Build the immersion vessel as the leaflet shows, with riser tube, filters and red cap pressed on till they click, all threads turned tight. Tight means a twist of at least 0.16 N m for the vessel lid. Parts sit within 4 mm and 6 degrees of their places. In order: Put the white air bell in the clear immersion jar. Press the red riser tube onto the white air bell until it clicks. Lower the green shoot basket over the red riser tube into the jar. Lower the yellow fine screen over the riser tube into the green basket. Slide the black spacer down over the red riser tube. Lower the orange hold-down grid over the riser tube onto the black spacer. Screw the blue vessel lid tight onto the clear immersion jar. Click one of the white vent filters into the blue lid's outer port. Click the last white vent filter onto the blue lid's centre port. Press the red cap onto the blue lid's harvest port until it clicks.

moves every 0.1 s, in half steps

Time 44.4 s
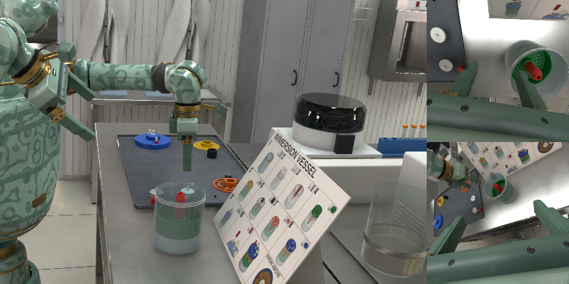C518 R446571491562565544520540411110e388598439 L493617557507600500504499400062e471576622

L507510614502498494500
L507508614502498494500
L508510612502496494500
L507510614502496492500
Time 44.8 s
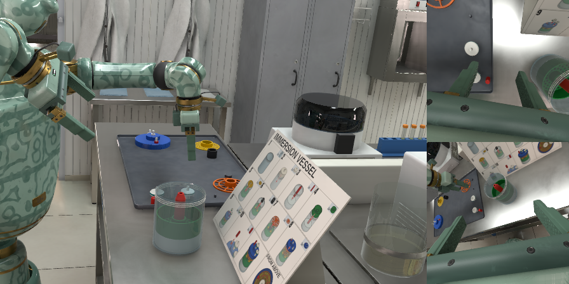C518 R446571491562565544520540411110e388598439 L495619581512599500506500400062e469579646

L508508612502498492500
L507508614502498494500
L506508612502496494500
L506508612502496494500
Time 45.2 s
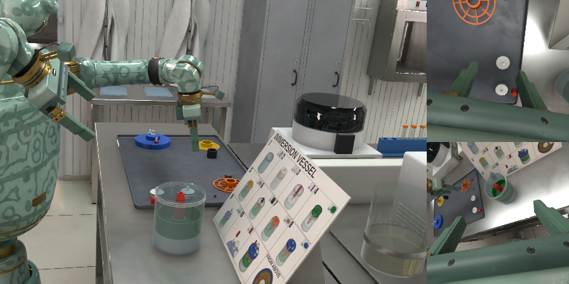C518 R446571491562565544520540411110e388598439 L497620605518598501508500400062e461581667

L508506612502498492500
L508506612502498492500
L508508612500496492500
L508508610500496492500
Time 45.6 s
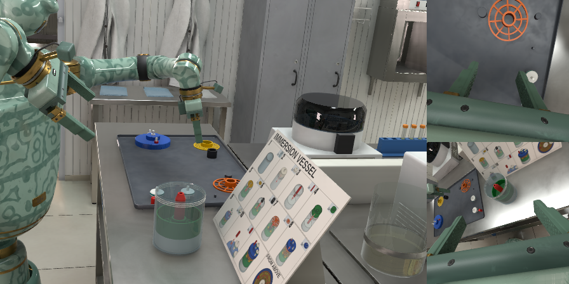C518 R446571491562565544520540411110e388598439 L499622629524597502510499401062e447582684

L508506612502498492500
L508506612502498494500
L508506610502496494500
L508508612502496492500
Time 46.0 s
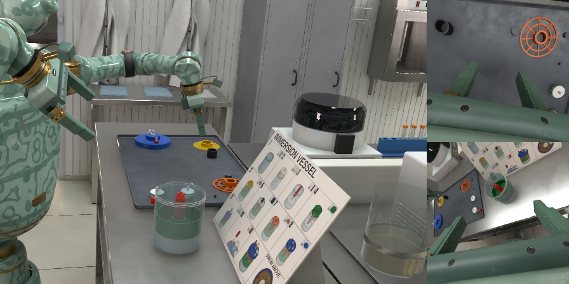C518 R446571491562565544520540411110e388598439 L500624653528596503512500401062e431582695

L506508610502498492500
L508506612502496492500
L508506612500496492500
L508508612500498492500
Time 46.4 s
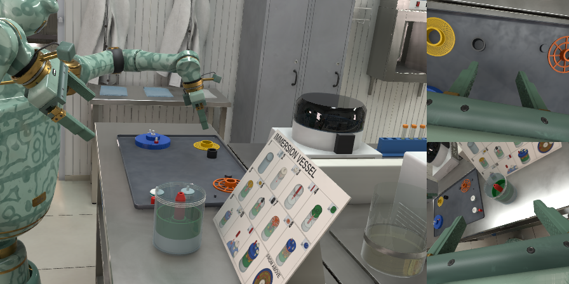C518 R446571491562565544520540411110e388598439 L502625677534594504514500401062e418581701

L508506612502498492500
L508506612502496492500
L506510610503496490500e473506509
L507518606503496490500e480506505
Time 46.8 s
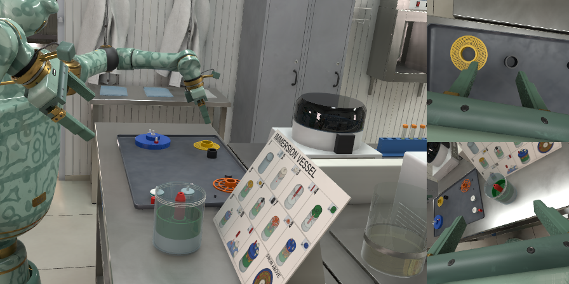C518 R446571491562565544520540411110e388598439 L504627701539592506516500401062e411581703

L508532596503496490500
L506552581502498492500
L503566557502498492500
L502568530502498492500
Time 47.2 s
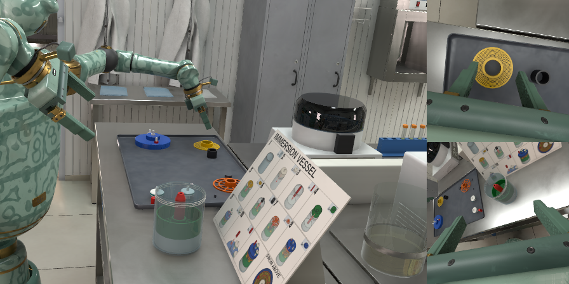C518 R446571491562565544520540411110e388598439 L505639716544589508518500402062e409581703

L501552511502498494500
L500524500
hold
hold
hold
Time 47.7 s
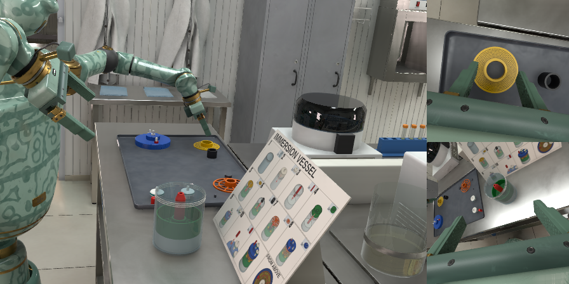C518 R446571491562565544520540411110e388598439 L505644717546588509519501402062e410582703

hold
hold
L501500498
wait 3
L499508502496500515500
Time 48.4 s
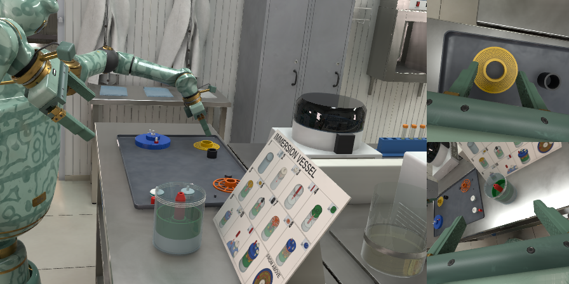C518 R446571491562565544520540411110e388598439 L505644717546588509519501402062e410582703

L501518504493500531500
L503522503493500540500
L501522502495500540500
L499520502495498540500
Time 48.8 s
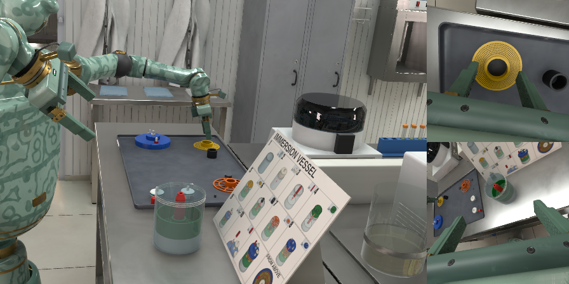C518 R446571491562565543520540411110e388598439 L506649717522597504518500402062e424584699

L499520502494498538500
L500526500496500528500
L500530500499500518500
L498518501500500508500
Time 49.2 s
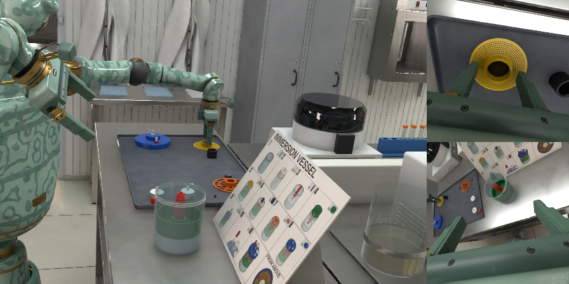C518 R446571491562565543520540411110e388598439 L506654717501600500519500402062e439588690

L498506499
hold
L500498500
hold
hold
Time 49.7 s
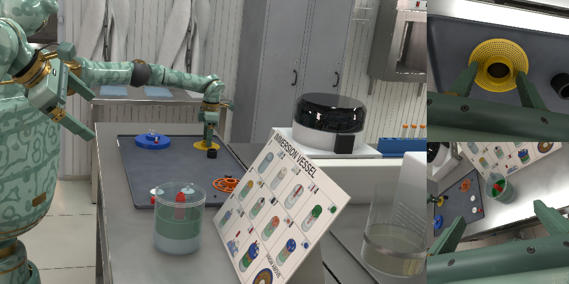C518 R446571491562565543520540411110e388598439 L506655717500600500519500402062e440589689

L498500499
L498502499
hold
L500500500
hold
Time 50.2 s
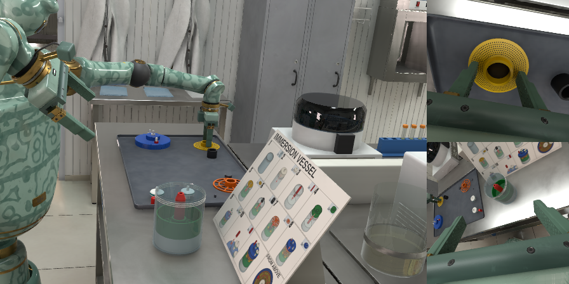C518 R446571491562565544520540411110e388598439 L506656717500600500519500402062e440589689

hold
L498500499500500500460
L498500499500500500460
L500500500500500500460
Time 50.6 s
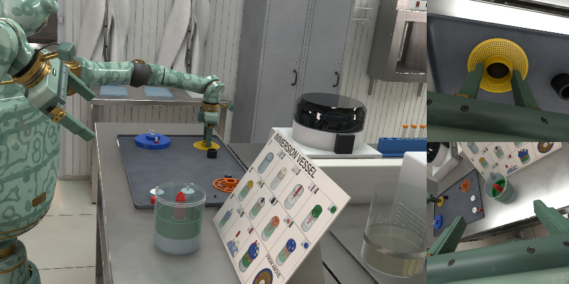C518 R446571491562565544520540411110e388598439 L506656717500600500519500402045e440589689

L500500500500500500490
L500496500500500500490
L500476500500500500490
L498452499
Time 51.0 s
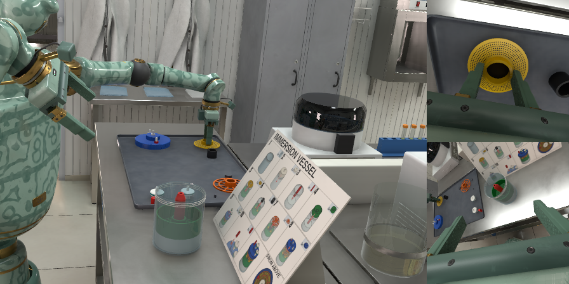C518 R446571491562565543520540411110e388598439 L506652717500600500519500402045e440588689

L497428495
L497410487500502500500
L496404470500504500500
L493408450500504500500
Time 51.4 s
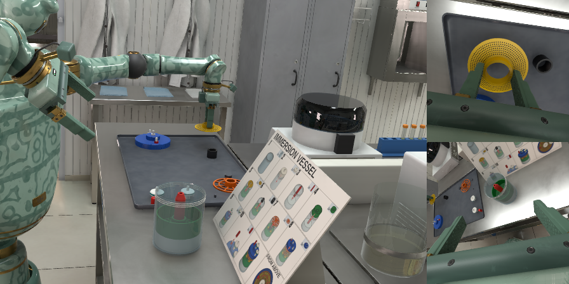C518 R446571491562565543520540411110e388598439 L505634712501600500517500401045e436582692

L491424429499504502500
L490442410499504502500
L488462397
L485480390498504499500
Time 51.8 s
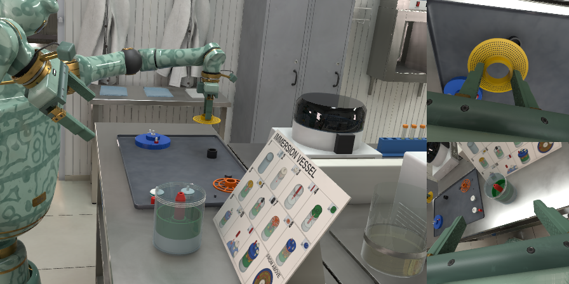C518 R446571491562565544520540411110e388598439 L503623693500600501514501401045e432580695

L485490390
L485494390498504501500
L486494388
L486496386499502502500
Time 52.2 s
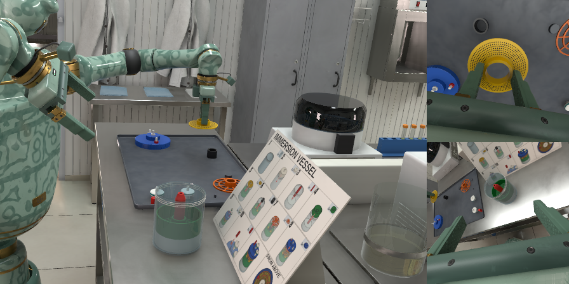C518 R446571491562565543520540411110e388597439 L500621670500600501512501401045e433580694

L486496386500504500500e530490483
L486496388
L486494388498504501500
L486494388498504501500
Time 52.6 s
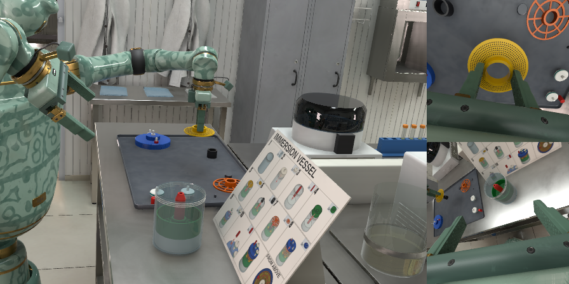C518 R446571491562565543520540411110e388598439 L498620647500600501509501400045e440578690

L486494388
L486496388498502499500
L485494390498504499500
L485494392
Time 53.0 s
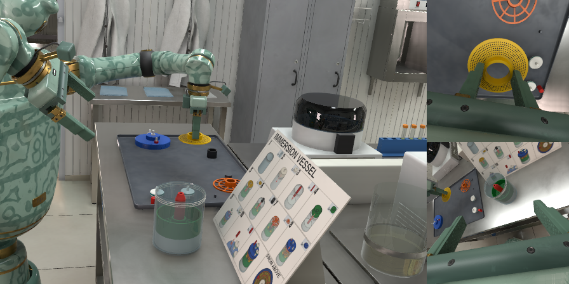C518 R446571491562565543520540411110e388598439 L495619623500600501507501400045e450578680

L485494390500504500500
L487494390
L487494390498504499500
L487494390
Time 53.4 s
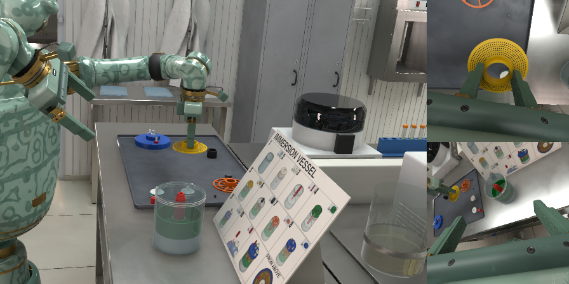C518 R446571491562565543520540411110e388598439 L492618599500600501505501400045e461577666

L487494390498504499500
L487494390
L487494392500502500500
L486494394498504499500
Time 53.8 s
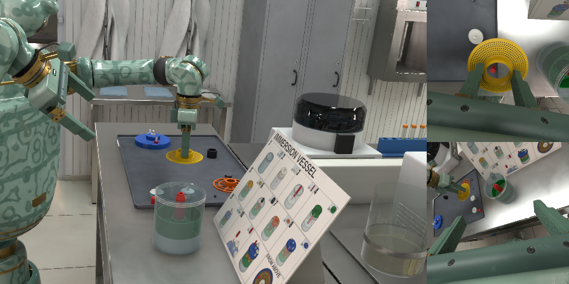C518 R446571491562565543520540411110e388597439 L490617576500600501503501400045e469576646

L488494409
L491494429
L494496461
L497498487
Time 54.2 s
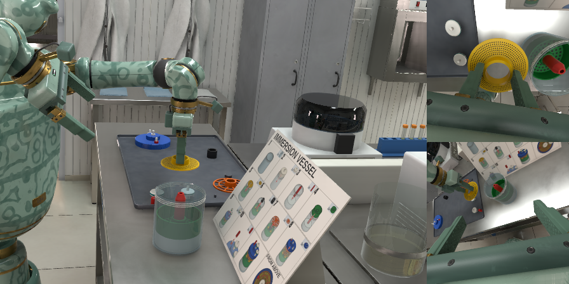C518 R446571491562565543520540411110e388598439 L488616563500600500502500400045e471575632

hold
hold
hold
hold
L501498475
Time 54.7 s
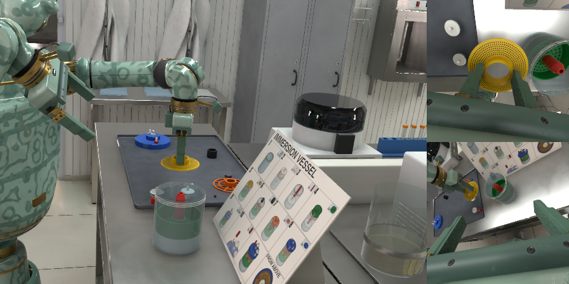C518 R446571491562565544520540411110e388598439 L488616563500600500502500400045e471575632

L505498445
L507500417
L509500403
L507498400
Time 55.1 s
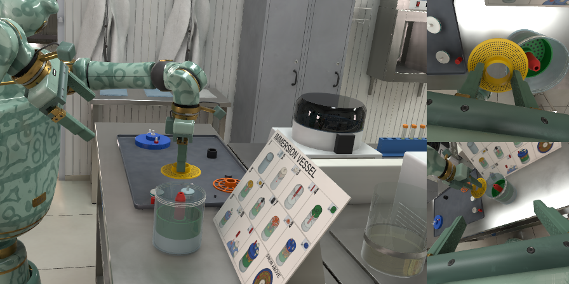C518 R446571491562565543520540411110e388598439 L490617548499600500502500400045e471574616

L508498407
L506506429
L504516455
L501524482
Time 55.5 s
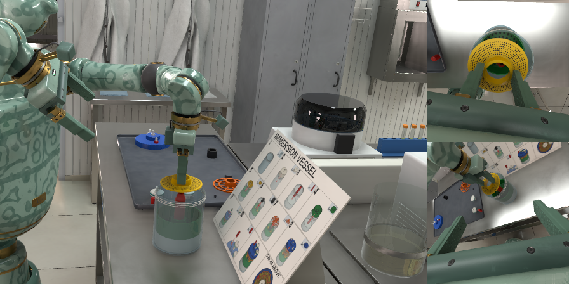C518 R446571491562565543520540411110e388598439 L491618532499600500502500400045e466573599

L499528496
L500528500
L500532500
L499544502
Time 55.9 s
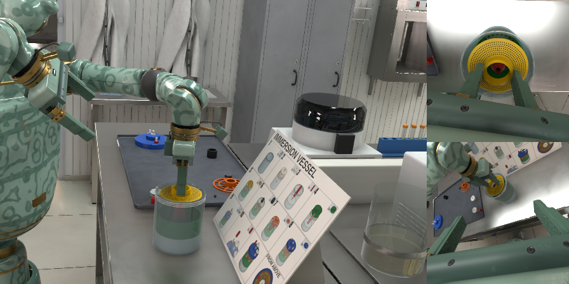C518 R446571491562565544520540411110e388598439 L491625531500600500502500400045e467578599

L498554501
L498552501
L500544500501502498500
L500538500
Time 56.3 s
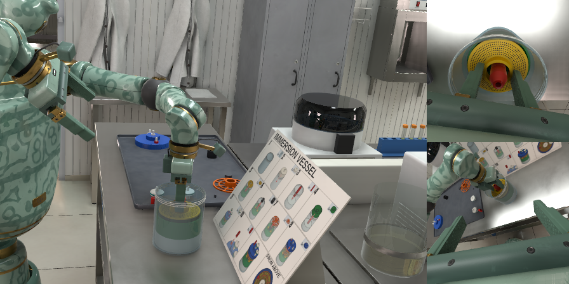C518 R446571491562565544520540411110e388598439 L491635532500600500501500400045e467584600

L498534499500500500500
L498530501
L499526502
L499524502
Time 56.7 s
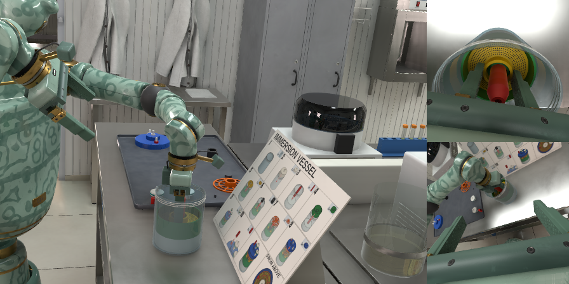C518 R446571491562565544520540411110e388598439 L491642532500600500501500400045e467588600

L499524502
L500514500
hold
hold
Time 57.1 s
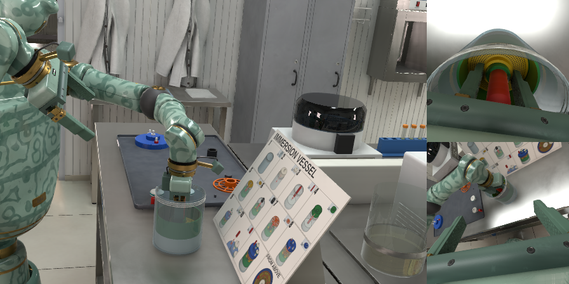C518 R446571491562565544520540411110e388598439 L491645532500600500501500400045e467590599

L498500499500500500514
hold
hold
hold
L499494502
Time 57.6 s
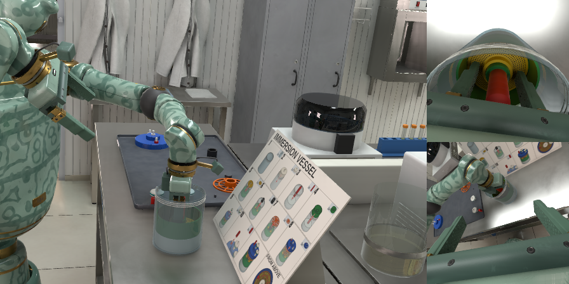C518 R446571491562565544520540411110e388598439 L491646532500600500501500400059e467590599

L499472502
L500444500
L500418500e501456498
L499404502e499448496
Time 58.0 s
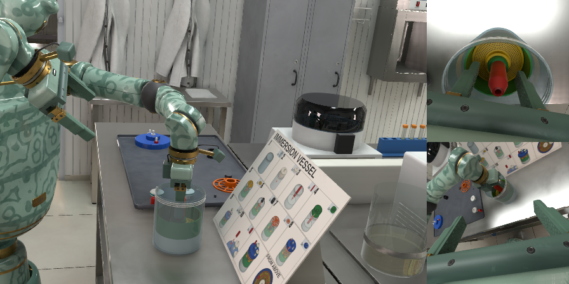C518 R446571491562565544520540411110e388598439 L491635532500600500501500400059e467584600

L500404506
L500414515
L504438537501500498500
L507468562501500496500
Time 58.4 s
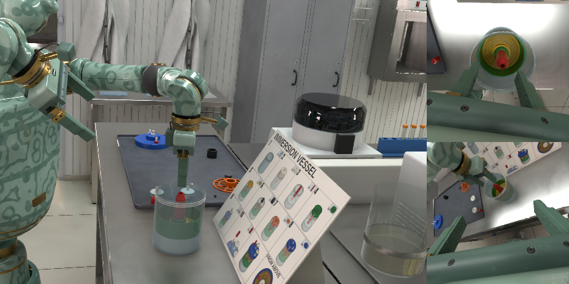C518 R446571491562565544520540411110e388598439 L491617535501600500501500400059e467573603

L512492589500500494500
L512504603500500494500
L513508610501500496500
L514510612501500496500
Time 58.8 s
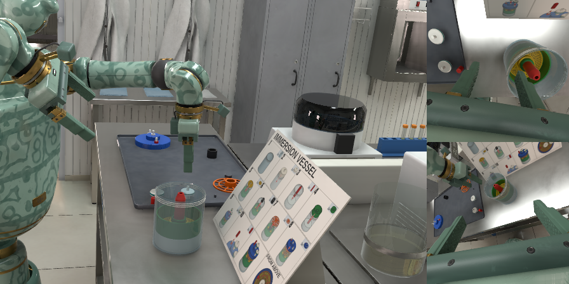C518 R446571491562565544520540411110e388598439 L494617556505600500501500400059e471574624

L514510612502500494500
L514510612502500494500e490516603
L514508612502502494500e482514601
L514510612502502494500
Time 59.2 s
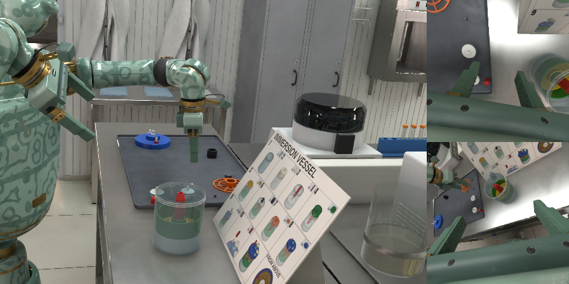C518 R446571491562565544520540411110e388598439 L497619579510599500501500400059e469576647

L515508610500500494500
L514510612500500494500
L514508612502500494500
L515508610502500494500
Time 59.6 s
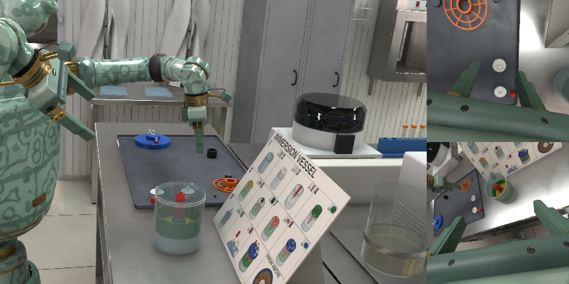C518 R446571491562565544520540411110e388598439 L501621603515599500500500400059e461578667

L515508610502500494500
L513508610502500494500
L513508610500500494500
L515508608500500494500
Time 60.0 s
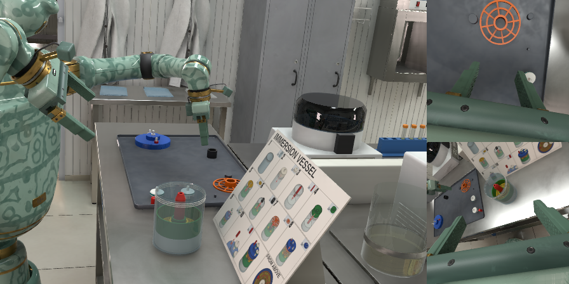C518 R446571491562565544520540411110e388598439 L504623626520598500500500400059e448580682

L515508608502500492500
L515508610502500492500
L514508612500500494500
L513506610500500494500
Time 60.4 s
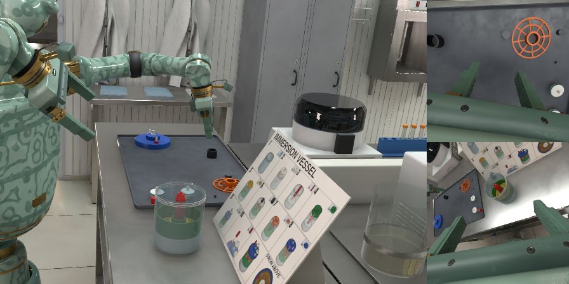C518 R446571491562565544520540411110e388598439 L507625650525597500500500400059e436582692

L515506610500500492500
L515508608500500492500
L514514604500500492500
L513526601502500492500
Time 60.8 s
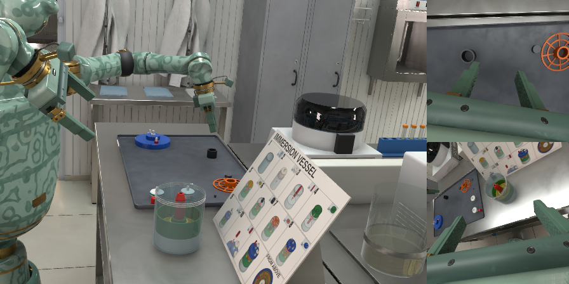C518 R446571491562565544520540411110e388598439 L510627673530595499500499400059e426582698

L511544586502500492500
L508562567500500492500
L505568541500500494500
L503562519499500496500
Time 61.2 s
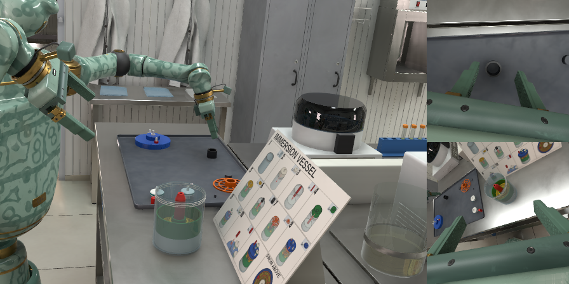C518 R446571491562565544520540411110e388598439 L512639688535594500500500400059e422583700

L501538504
L500512500501500498500
hold
L498498499
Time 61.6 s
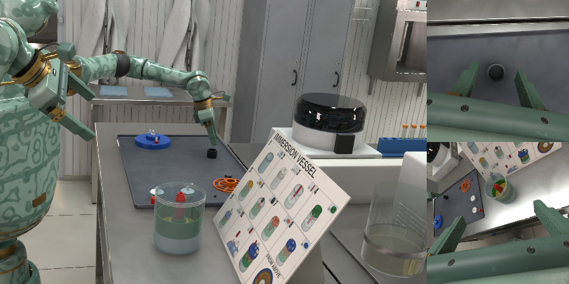C518 R446571491562565544520540411110e388598439 L513644689536593500499500400059e422584700

L498502499
L496520499
L494538498
L496542499
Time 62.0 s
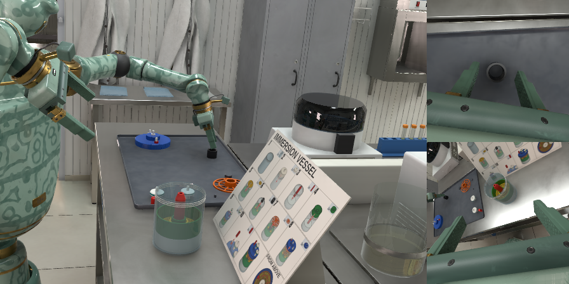C518 R446571491562565544520540411110e388598439 L512648689536593500500500400059e422584700

L498538499
L498532499
L498526499
L498514499
